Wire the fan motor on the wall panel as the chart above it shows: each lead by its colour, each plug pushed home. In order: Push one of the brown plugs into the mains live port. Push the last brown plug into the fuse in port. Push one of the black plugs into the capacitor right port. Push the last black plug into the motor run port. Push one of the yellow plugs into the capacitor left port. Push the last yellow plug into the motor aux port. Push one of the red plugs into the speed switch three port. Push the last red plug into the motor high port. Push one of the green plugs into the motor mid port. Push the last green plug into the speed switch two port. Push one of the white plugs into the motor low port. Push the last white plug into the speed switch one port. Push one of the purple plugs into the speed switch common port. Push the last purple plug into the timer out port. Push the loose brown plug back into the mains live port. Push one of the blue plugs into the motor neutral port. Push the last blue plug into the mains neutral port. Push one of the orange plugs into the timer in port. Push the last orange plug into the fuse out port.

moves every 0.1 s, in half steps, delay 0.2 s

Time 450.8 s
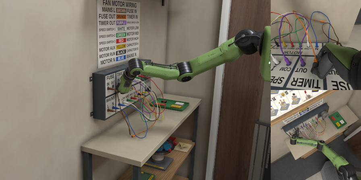C513 R478582630453514587494598482001t521535606i519556608m507545563r490543555e566559616

Rt501499500i500501500
Rt501498500i500502500
Rt501496502i500504500
R503500499t500495501i499504500
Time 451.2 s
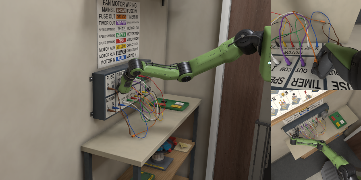C513 R479582630454513588494598482002t520534606i519556608m507545563r490543555e566559616

Rt500496500i499503500
Rt498500499i499503500m500499505r500498505
R504498493t498499499i500505499m500498507r500499505
R513496478t498499500m500499508r500499505
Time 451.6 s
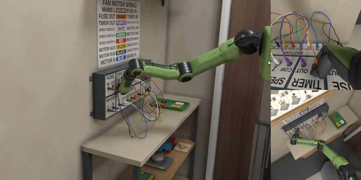C513 R479582630454513588494598482009t521529607i518561608m507545563r490543555e566559616

R525496459498500499500t498499500m499500506r500499506
R534496451498500499500m499500504
R542494453m500500503
R548486459500504504500r500500502
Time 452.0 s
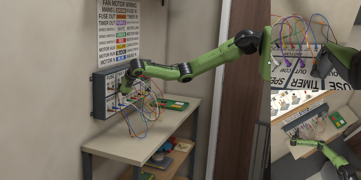C513 R482582624454515587495598481011t518528607i518566607m506543572r490540563e567561615

R555484463499508509500
R570508465496514514500
R586542465492518516500
R587574471490520513500
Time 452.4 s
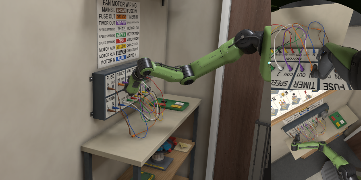C513 R493579616456513589490597480011t517528607i518566607m506543574r490540566e571565618

R582592479489524507500
R577604488489530503500
R572604492489532503500
R563592496491532504500
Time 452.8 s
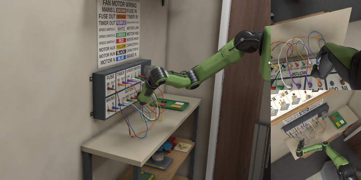C513 R512595613469517593478595475011t517528607i518566607m506543574r490540566e581574622

R550572498492530505500
R529542494495518504500
R511516490499506502500
hold
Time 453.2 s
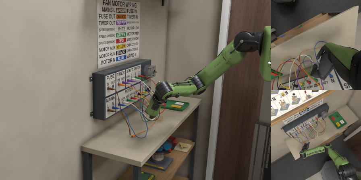C513 R524611614488522597471592475011t517528607i518566607m506543574r490540566e586579622

hold
R499504490
hold
B500500505
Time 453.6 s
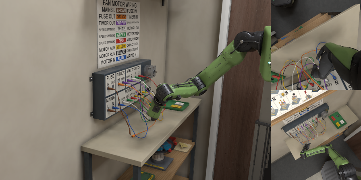C513 R526613614490523597470592475011t517528607i518566607m506543574r490540566e587579622

B500500520
B500500537
R499502486 B500500546
B500500543
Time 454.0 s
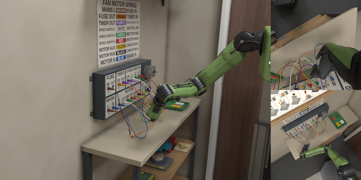C513 R524613606485523596471592473011t517528607i518566607m506543574r490540566e585579617

B500500528
B504500512
R484516495 B514500504
B528500506
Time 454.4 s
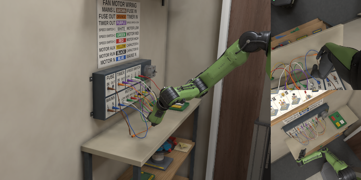C513 R524611591476523595473592471011t517528607i518566607m506543574r490540566e581579608

B542500510
B553501512
R500504481 B558501516
B557501515
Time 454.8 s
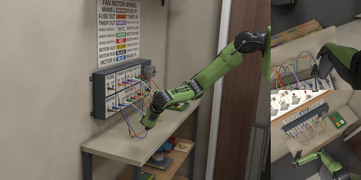C513 R513613579475523594474592470011t517528607i518566607m506543574r490540566e574579597

B551501513
B540501511
B527500507
hold
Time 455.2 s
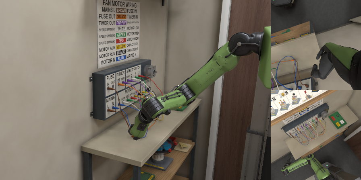C513 R499613551471523593476592470011t517528607i518566607m506543574r490540566e559579573

hold
hold
hold
hold
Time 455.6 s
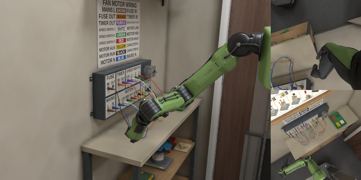C513 R498612547470523593476592469011t517528607i518566607m506543574r490540566e555579566

hold
hold
hold
R495514501497512510500
